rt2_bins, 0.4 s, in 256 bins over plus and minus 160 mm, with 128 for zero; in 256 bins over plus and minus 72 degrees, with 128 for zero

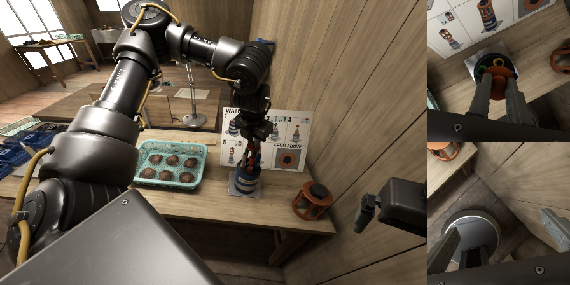R 369 -126 359, 19 -23 -95, 6 -97 25, 110. L 532 217 266, 32 -4 -95, -10 -100 0, 20. Head 40 41. Camera 115 54 633, 58 49 -65, 64 -76 0

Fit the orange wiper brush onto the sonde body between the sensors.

0 128 128 128 128 128 128 0 128 128 121 128 128 128 254 128 128
